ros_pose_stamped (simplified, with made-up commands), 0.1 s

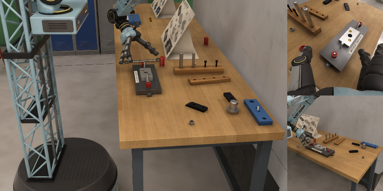R 470 90 89, 52 -60 -61, -74 -67 3, 152, tips 0 -88 178, 30 124 157, 0 88 179, -30 125 157. Base. Camera 517 -1674 775, -2 88 -47, 100 2 -1
pose: {position: {x: 0.4698, y: 0.0900, z: 0.0888}, orientation: {x: 0.824, y: -0.355, z: 0.397, w: 0.192}}
gripper: {position: 0.1523}
thumb: {thumb_x: 0.0000, thumb_y: -0.0881, thumb_z: 0.1777}
index: {index_x: 0.0303, index_y: 0.1244, index_z: 0.1573}
middle: {middle_x: 0.0000, middle_y: 0.0877, middle_z: 0.1789}
ring: {ring_x: -0.0303, ring_y: 0.1247, ring_z: 0.1571}
base: {forward: 0.0000, left: 0.0000, turn_left: 0.000}

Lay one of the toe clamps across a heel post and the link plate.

thumb: {thumb_x: 0.0000, thumb_y: -0.0940, thumb_z: 0.1754}
index: {index_x: 0.0303, index_y: 0.1243, index_z: 0.1574}
middle: {middle_x: 0.0000, middle_y: 0.0909, middle_z: 0.1778}
ring: {ring_x: -0.0303, ring_y: 0.1246, ring_z: 0.1572}
